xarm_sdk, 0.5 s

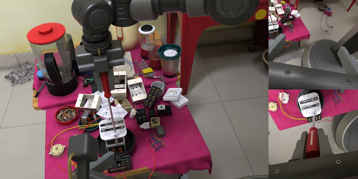R 438 -314 299, 0 1 -100, -100 -7 0, 20. L 369 45 428, -45 -74 -49, -87 50 5, 110. Camera 371 296 808, -1 -75 -66, -99 8 -9
right.set_servo_cartesian([437.7, -314.1, 298.6, 179.9, 0.3, -85.8])
right.set_gripper_position(156)
left.set_servo_cartesian([368.8, 45.1, 428.0, 174.1, -60.3, -114.7])
left.set_gripper_position(850)

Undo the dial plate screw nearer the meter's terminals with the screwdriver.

right.set_servo_cartesian([430.0, -310.2, 298.9, 179.9, 0.0, -149.7])
right.set_gripper_position(0)
left.set_servo_cartesian([368.8, 45.4, 427.9, 174.1, -60.3, -114.7])
